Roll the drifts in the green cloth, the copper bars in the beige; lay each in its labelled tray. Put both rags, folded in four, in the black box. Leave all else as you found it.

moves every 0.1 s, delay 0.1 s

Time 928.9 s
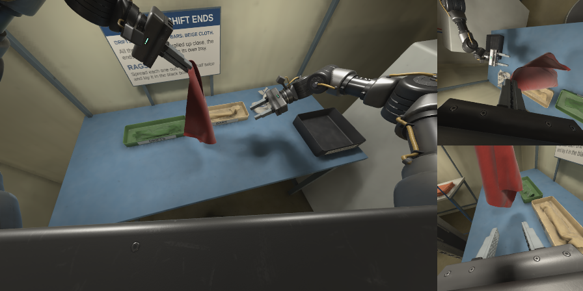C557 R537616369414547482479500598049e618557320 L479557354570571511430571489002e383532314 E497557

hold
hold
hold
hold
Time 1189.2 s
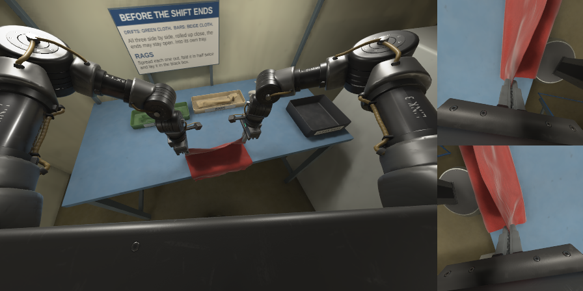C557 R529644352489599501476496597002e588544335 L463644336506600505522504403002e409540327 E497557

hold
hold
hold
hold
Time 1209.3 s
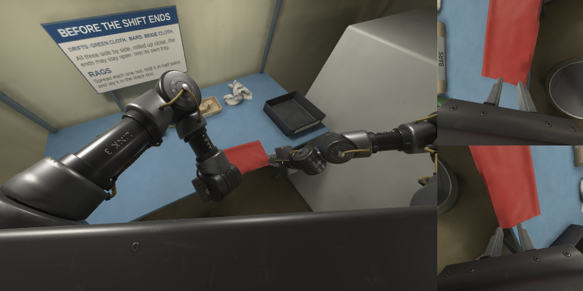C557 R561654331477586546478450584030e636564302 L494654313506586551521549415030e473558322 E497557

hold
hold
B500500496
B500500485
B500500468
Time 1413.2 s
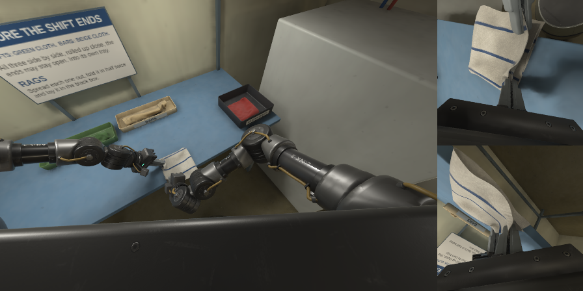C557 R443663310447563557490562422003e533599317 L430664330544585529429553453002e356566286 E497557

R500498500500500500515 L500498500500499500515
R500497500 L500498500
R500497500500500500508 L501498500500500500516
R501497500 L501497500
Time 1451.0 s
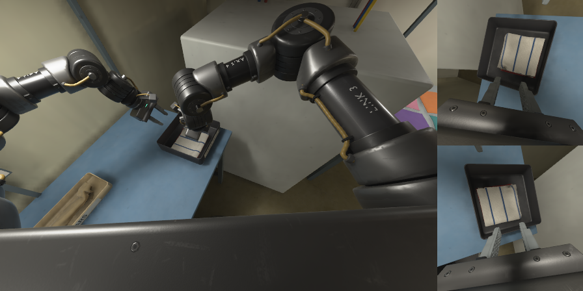C557 R477621348487589544535462586039e539534332 L438622365538590521466534413040e371552306 E497557

R508493491498500500518e504484498 L490493495499500501517
R516486482497500501535e510473497 L480486490498499503535
R520482477496500501500e515475498 L475482487498499503500
R519482476495500500540e514476497 L475482486498499503540
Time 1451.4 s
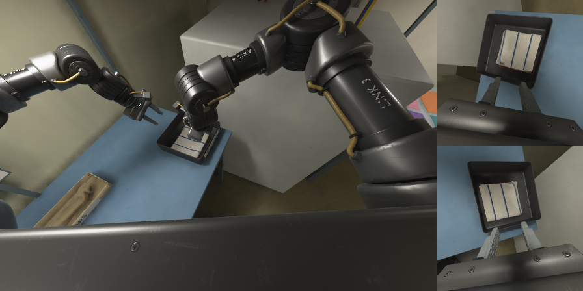C557 R482616342486590541535466587061e542525332 L431617362535592519465531412040e367549303 E497557

R519483478495501500532e514476496 L475482487498499503540
R519484479496501500535 L475483488498500503540e490483487
R519483479496500500500 L475483489498500504540e490478487
R517484480495500500500 L477484489498499503540e493476488
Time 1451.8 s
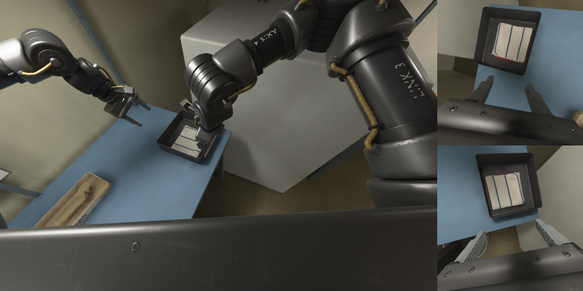C557 R490609333486592535536471589110e549516330 L420609356530594517465528411082e362541297 E497557

R511490488 L486490492498499502528
R504497495
R500501500
hold
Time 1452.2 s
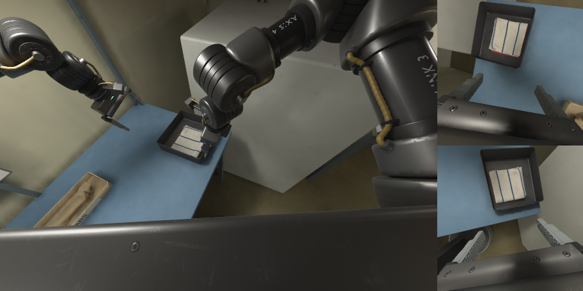C557 R493606330486593533536474590110e551514330 L416607355528595516465525410110e361538295 E497557

R500501501
hold
hold
hold
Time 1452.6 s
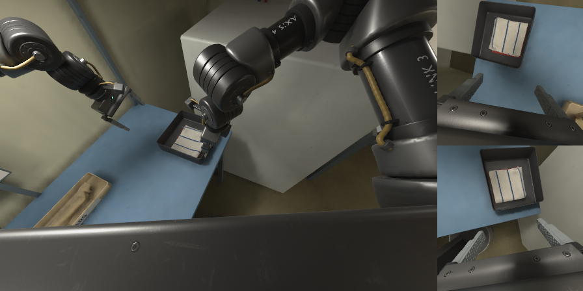C557 R493606330486593533536474590110e551514330 L416607355529595516465525410110e361538295 E497557

hold
hold
R500501500
hold
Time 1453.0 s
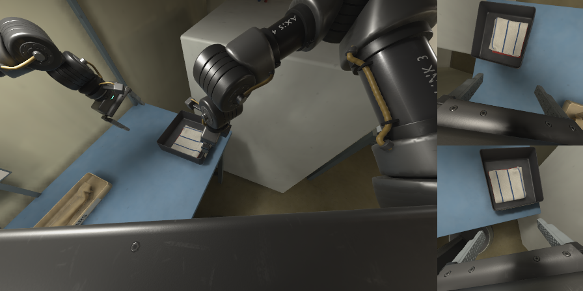C557 R493606330486593533536474590110e551514330 L416607355529595516465525410110e361538295 E497557

hold
L500500500
hold
hold
hold
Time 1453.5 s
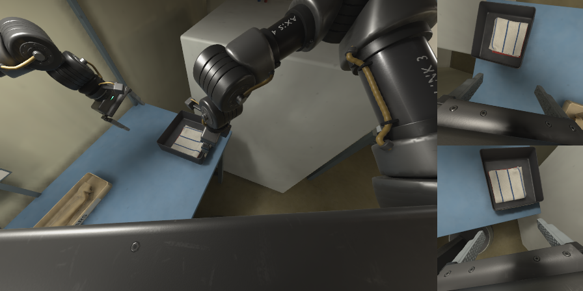C557 R493606330486593533536474590110e551514330 L416607355529595516465525410110e361538295 E497557

hold
hold
hold
hold
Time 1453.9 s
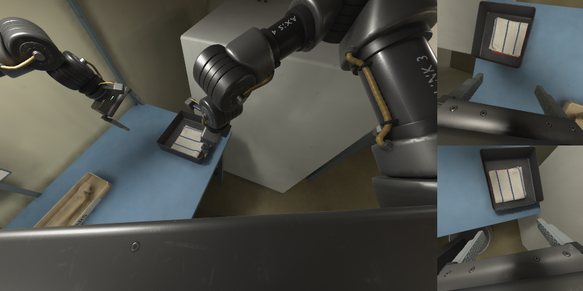C557 R493606330486593533536474590110e551514330 L416607355529595516465525410110e361538295 E497557

done
